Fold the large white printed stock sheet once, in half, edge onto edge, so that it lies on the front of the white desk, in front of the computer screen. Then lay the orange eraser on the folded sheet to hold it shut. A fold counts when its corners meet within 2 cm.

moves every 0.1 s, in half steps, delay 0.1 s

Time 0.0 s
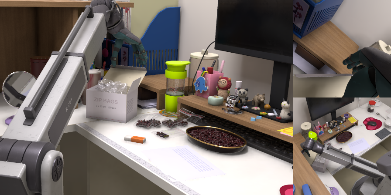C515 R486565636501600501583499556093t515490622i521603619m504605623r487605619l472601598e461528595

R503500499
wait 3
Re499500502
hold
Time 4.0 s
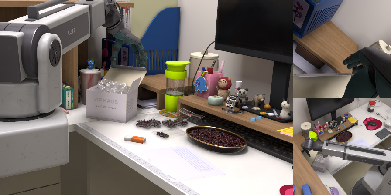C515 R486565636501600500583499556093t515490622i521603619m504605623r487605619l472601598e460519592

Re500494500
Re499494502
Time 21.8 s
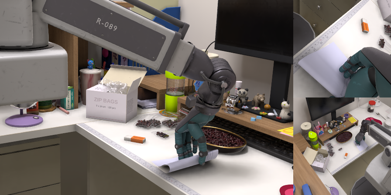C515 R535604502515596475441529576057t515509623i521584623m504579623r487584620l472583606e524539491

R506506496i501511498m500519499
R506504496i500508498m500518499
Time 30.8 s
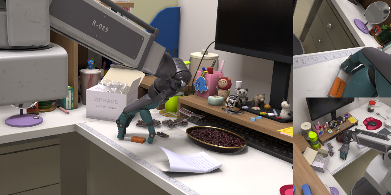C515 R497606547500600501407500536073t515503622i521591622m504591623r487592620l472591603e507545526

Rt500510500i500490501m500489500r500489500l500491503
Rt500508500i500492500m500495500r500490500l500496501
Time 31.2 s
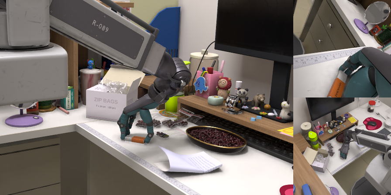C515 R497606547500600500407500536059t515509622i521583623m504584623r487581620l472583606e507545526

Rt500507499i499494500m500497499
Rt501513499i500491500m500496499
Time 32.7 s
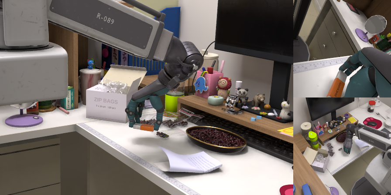C515 R505593537500600501404499527057t516511623i521582623m504583624r487574620l472575608e512535521

R564488421498480499500
R563498418497478501500
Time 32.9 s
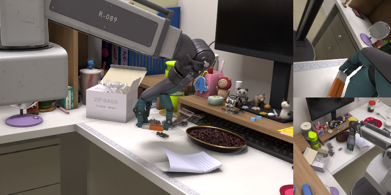C515 R511590529500600501402499521057t515511623i521582623m504583624r487573620l472575608e517533516

R562506422497478501500
R557510429498482499500
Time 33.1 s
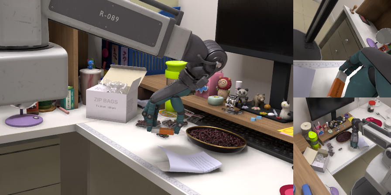C515 R517590520499600501401499513057t515511623i521582623m504583624r487573620l472575608e523533511

R546512442498484499500
R538512454498488499500
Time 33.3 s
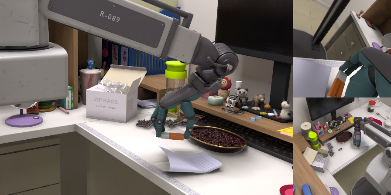C515 R523591513499600501400499507057t515511623i521582623m504583624r487573620l472575608e528534506

R529510466498490499500
R522508474498492499500
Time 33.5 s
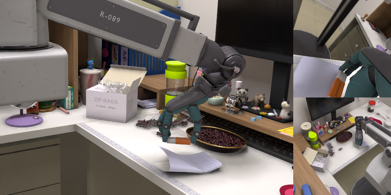C515 R527593508499600501400499503057t515511623i521582623m504583624r487573620l472575608e532535503

R514504486
hold
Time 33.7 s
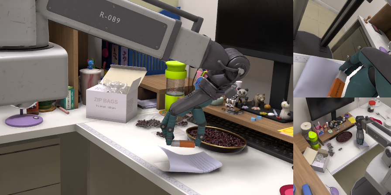C515 R528593506499600500400499500057t515511623i521582623m504583624r487573620l472575608e534536502

hold
hold
R500514500501500498500
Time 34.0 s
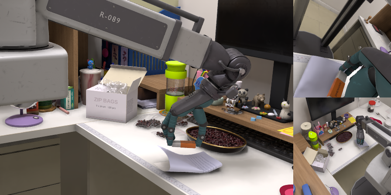C515 R529593506499600500400499500057t515511623i521582623m504583624r487573620l472575608e534536502

R500526500
R501534503
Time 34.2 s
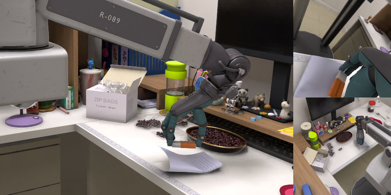C515 R529594506500600500400500500057t515511623i521582623m504583624r487573620l472575608e534536502

R501536504
R501532504t501516497i499486499m500491498r500499500l500499500
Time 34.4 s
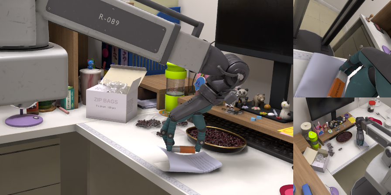C515 R529598506500600500400500500057t515511623i521582623m504583624r487573620l472575608e534539502

R499526502
R499520502
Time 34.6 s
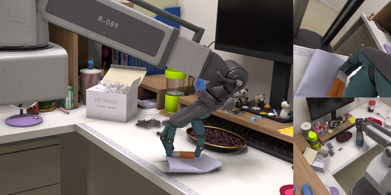C515 R528602506500600500400500500057t515511623i521582623m504583624r487573620l472574608e534542502

R501516503
R502512501
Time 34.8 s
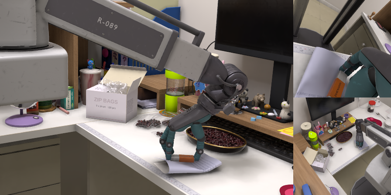C515 R528604506500600500400500500057t516510623i521582623m504582623r487573620l472574608e534544502

R502510501
R500506500
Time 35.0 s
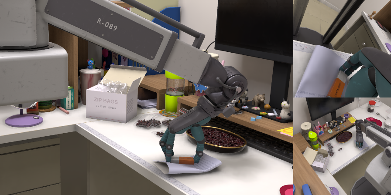C515 R528605507500600500400500500057t516510623i521582623m504582623r487573620l472574608e534546503

hold
hold
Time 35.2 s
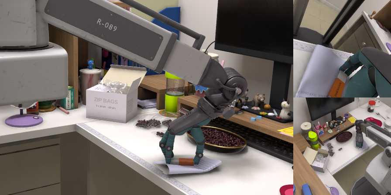C515 R528606507500600500400500500057t516510623i521582623m504582623r487573620l472574608e534546503

hold
hold
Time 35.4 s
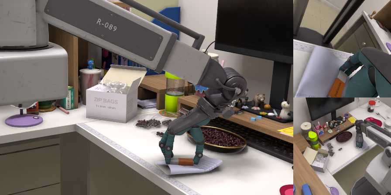C515 R528606507500600500400500500057t516510623i521582623m504582623r487573620l472574608e534546503

hold
hold
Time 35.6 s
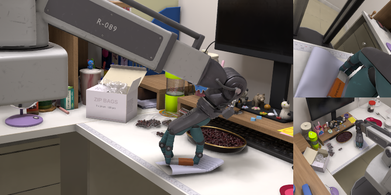C515 R528606507500600500400500500057t516510623i521582623m504582623r487573620l472574608e534546503

hold
Rt500511498i500492500m500496499r500505500l500505499
Rt499501499i500502500m500503500r500513500l500512498
Rt499495499i500508500m500508500r500516500l501513497
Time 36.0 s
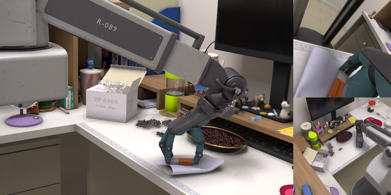C515 R528606507500600500400500500058t516511623i521583623m504583623r487575620l472577607e534546503

Rt499493499i500507500m501507500r500513500l500512497
Rt500493499i500505499
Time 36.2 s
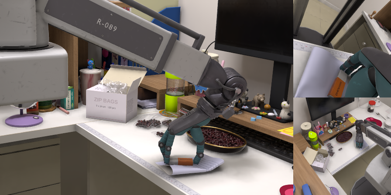C515 R528606507500600500400500500065t515508622i521588623m504588623r487587620l473586605e534546503

Rt500498500m500502500
hold
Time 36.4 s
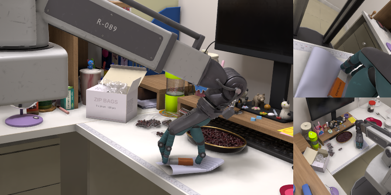C515 R528606507500600500400500500072t515504622i521591622m504591623r487591620l472591604e534546503

R502498501i500499500
R502488501
R502476501
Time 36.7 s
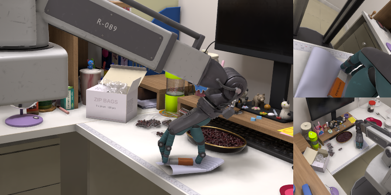C515 R528605507500600500400500500071t515504622i521590622m504591623r487591620l472591604e534546503

R503466499
R504458495t500499500i500502500m500501500r500502500l500501499
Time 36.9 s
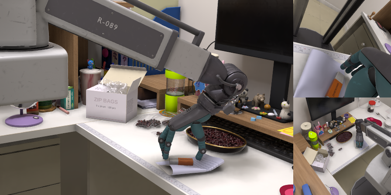C515 R528602507500600500400500500071t515504622i521590622m504591623r487591620l472591604e534544503

R512444485t500495500i500505499m500505500r500505500l500504498
R520438473
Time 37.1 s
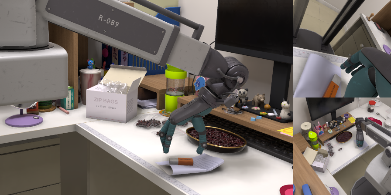C515 R529597506500600500400500500073t515504622i521591622m504592623r487592620l472592603e534540502

R527446465
R530456464
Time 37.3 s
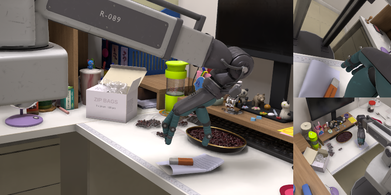C515 R531590503500600500400500500080t515500622i521594622m504595623r487595620l472594602e535535500

R527466467
R522474474
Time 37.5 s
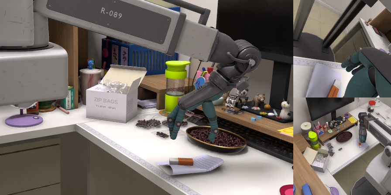C515 R535585498500600501400500500081t515500622i521595622m504596623r487596620l472595602e539529495

R514486486
hold
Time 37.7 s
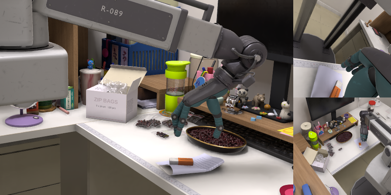C515 R536584496500600501400500500081t515500622i521595622m504596623r487596620l472595602e540528494

hold
hold
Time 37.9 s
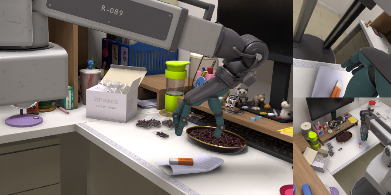C515 R536583496500600500400500500081t515500622i521595622m504596623r487596620l472595602e540528494

hold
hold
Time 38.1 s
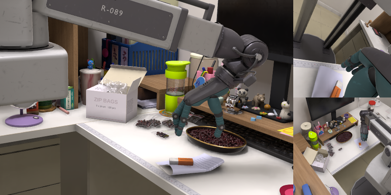C515 R536583496500600500400500500081t515500622i521595622m504596623r487596620l472595602e540528494

hold
hold
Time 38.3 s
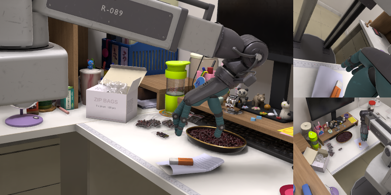C515 R536583496500600500400500500081t515500622i521595622m504596623r487596620l472595602e540528494

hold
hold
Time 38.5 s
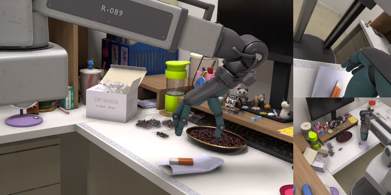C515 R536583496500600500400500500081t515500622i521595622m504596623r487596620l472595602e540528494

done
